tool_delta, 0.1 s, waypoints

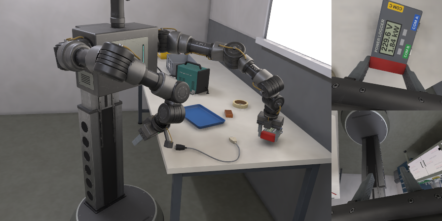R -71 582 1033, -51 74 43, -64 0 -77, 60. L 524 691 1296, 12 98 17, 82 0 -57, 70. Base. Camera 1538, 1 40 91, 100 -4 0

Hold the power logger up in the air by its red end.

R499500500500500500500 L510500448500500501491 B500500500
